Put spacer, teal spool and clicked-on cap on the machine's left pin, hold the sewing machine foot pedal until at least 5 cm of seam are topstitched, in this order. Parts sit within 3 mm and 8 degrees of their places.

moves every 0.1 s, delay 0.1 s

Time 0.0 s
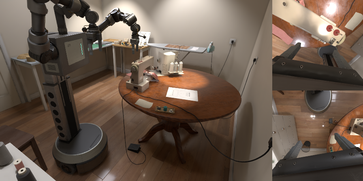C527 R436561510500600500529500596110e386474467 L501586618500600500471500404110e456506660

hold
B500500496
B500500487
B500500473
R499500498 L500500498 B500500459
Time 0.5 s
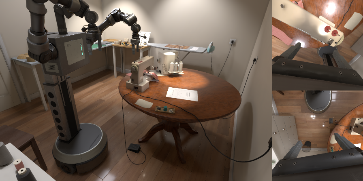C527 R435561508500600500531501595110e384474467 L502586615500600500469500405110e457506658

L500499497 B500500447
L500499497 B500500437
B500500430
L499500499 B500500425
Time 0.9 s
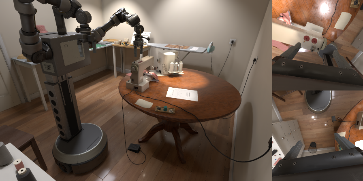C527 R425561495500600500546500589110e370474463 L509586589500600500454500411110e471506642

L499500499 B500500424
B500500424
B500500426
R499500500 B500500431
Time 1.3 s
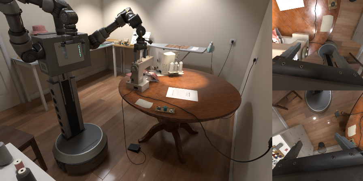C527 R408561481500600500565500576110e348474462 L512586553500600500435500424110e486506613

B500500440
B500500450
L501500502 B500500461
R501500501 L501500502 B500500475
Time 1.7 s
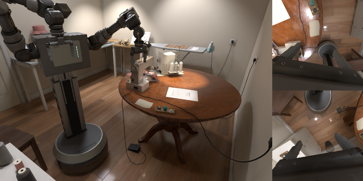C527 R394562473500600500577500564110e330474464 L508586526500600500423500436110e493506588

L501500502 B500500488
R502500501 L501500503 B504500497
B514500501
B526500501
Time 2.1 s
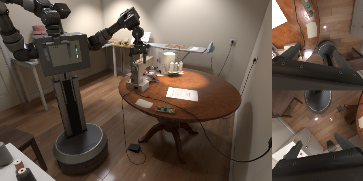C527 R391561471500600500579500561110e326474465 L507586521500600500421500438110e495506581

B537500500
B546500500
B554500500
B560500500
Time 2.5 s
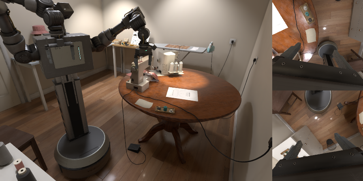C527 R402562457500600500579500561110e335474454 L518586508500600500421500438110e503506570

R500499501 B565500500
B567500500
B568500499
B566500499
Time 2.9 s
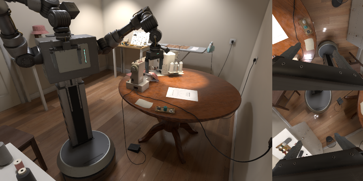C527 R419561436500600500579500561110e351474433 L535586486500600500421500438110e520506549

B561500500
B554500500
B548500500
B538500500
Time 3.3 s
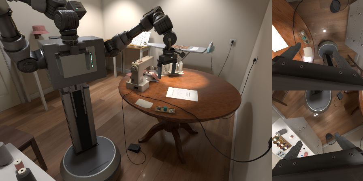C527 R435562415499600500579500561110e367474412 L551586466500600500421500439110e536506528

B527500500
B515500500
hold
B501500504
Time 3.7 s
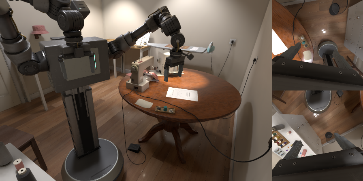C527 R441562407499600500579500561110e375474402 L557586457500600500421500439110e544506518

B499500511
B500500518
B500500525
B500500530
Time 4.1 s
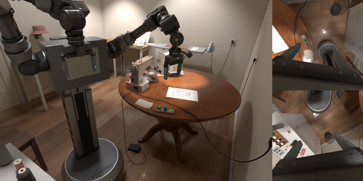C527 R444561409500600500577500564110e378474401 L557586464500600500423500436110e543506522

R501500501 L500500501 B500500537
B500500542
B500500548
L501500501 B500500553
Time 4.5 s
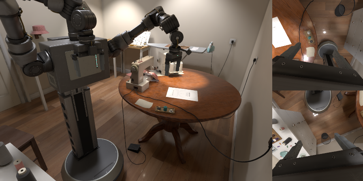C527 R454561415500600500569500572110e388474399 L560586482500600500431500427110e540506537

B500500558
B500500563
L499500501 B500500567
B500500572
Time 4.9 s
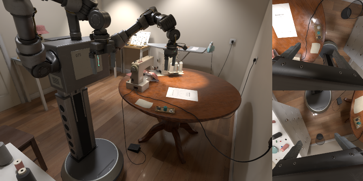C527 R468562425500600500555500583110e405474398 L561586509500600500445500417110e531506559

B500500576
B500500579
R500500501 L500500501 B500500580
B500500583
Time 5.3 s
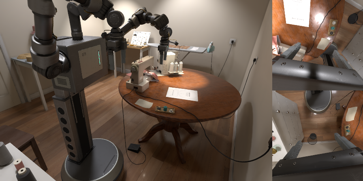C527 R482561441500600500535500594110e427474401 L554586545500600500465500406110e514506586

B500500585
B500500586
B500500587
B500500588
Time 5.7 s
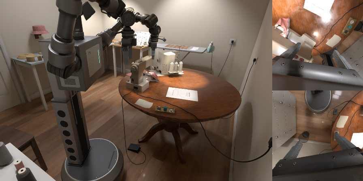C527 R494562463500600500511500599110e450474410 L537586581500600500490500401110e489506611

B500500588
L499499500 B500500587
B500500586
B500500584
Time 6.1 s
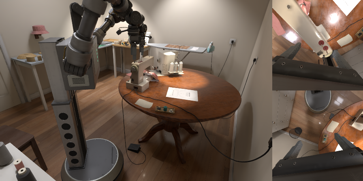C527 R499562487500600500485500599110e471474425 L511586613500600500515500401110e457506629

B500500581
B500500579
B500500576
B500500572
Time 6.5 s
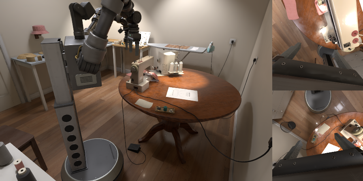C527 R499562510500600500462500592110e486474443 L480586635500600500539500408110e423506638

B500500568
L501500499 B500500564
B500500559
B500500554
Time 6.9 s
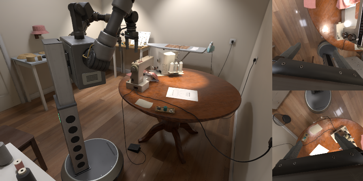C527 R494561529500600500444500583110e495474461 L452586648500600500556500417110e394506639

B500500548
B500500542
R501500499 B500500537
L501499499 B500500532
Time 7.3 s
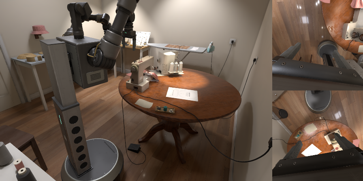C527 R489562541500600500433500575110e500474475 L430586653500600500567500426110e374506637

B500500525
B500500519
L501500500 B500500512
R501500498 L502500500
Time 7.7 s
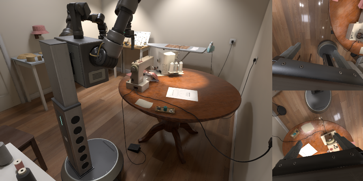C527 R486562547500600500428500570110e501474483 L420586655500600500572500431110e363506634

hold
R501500499
hold
hold
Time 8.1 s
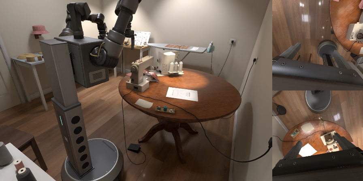C527 R486562547500600500428500569110e501474483 L420586655500600500572500431110e362506633

hold
R510501493500503500460e511504494
R521503485500507500460e522509487
R533511477500511500460e535516482
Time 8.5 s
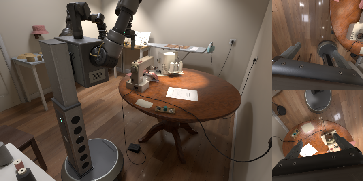C527 R488562546500600500430500571097e503475483 L419586655500600500572500431110e362506633

R540520473500513500460e540521480
R542530472500514500462e539522480
R540535473500515500500e540527482
R536539475500515500500e541532485
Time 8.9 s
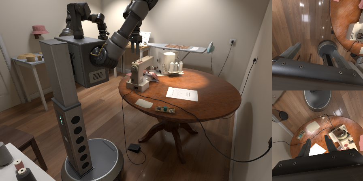C527 R503571536500600500444500583040e517482475 L420586655500600500572500431110e362506633

R535542476500516500500
R534545477500516499500
R532546478500515499500e532535489
R530547479500515500500e532541490
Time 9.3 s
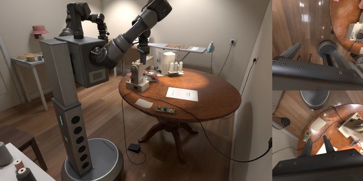C527 R517588526500600500463500593037e532495469 L420586655500600500572500431110e362506634

R529549480499515500500e531543489
R528550481500515500500e529548488
R527550482500515499500e526547487
R527550481500516499500e521543487
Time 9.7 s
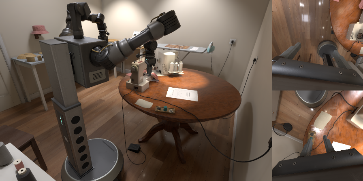C527 R529607519499600500482500598037e545512465 L419586655500600500572500431110e362506633

R526551482500516499500e518544486
R524552483500515500500e516547485
R523554484500515500500
R522554486500515499500e510543489
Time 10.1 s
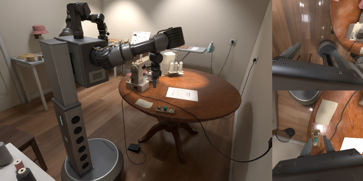C527 R538628512499600500503501600037e553530459 L419586655500600500572500431110e362506634

R520554487500515499500e508544490
R517553488500512499500e506545491
R514550490501509500500e503542492
R509539494
